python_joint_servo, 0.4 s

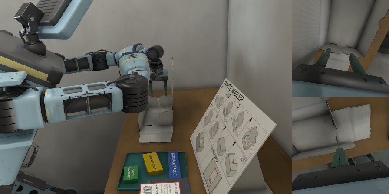R joints 119 2 -81 85 81 -101 102, 495 50 97, 6 -6 -100, -35 -94 3, 0. L joints 117 30 -77 69 81 -97 -74, 639 229 81, 1 0 -100, -93 37 -1, 60. Torso joints 319. Base. Camera 271 -930 497, 24 91 -33, 96 -28 -9
right.servo_j([2.074, 0.036, -1.419, 1.478, 1.418, -1.761, 1.775])
right.gripper.move(0.000)
left.servo_j([2.036, 0.528, -1.350, 1.209, 1.421, -1.685, -1.287])
left.gripper.move(0.060)
torso.move(0.319)
base.move(0.000, 0.000, 0.000)

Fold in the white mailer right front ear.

right.servo_j([2.029, 0.023, -1.474, 1.585, 1.456, -1.727, 1.917])
left.servo_j([2.016, 0.524, -1.363, 1.193, 1.415, -1.675, -1.295])
left.gripper.move(0.062)
torso.move(0.318)
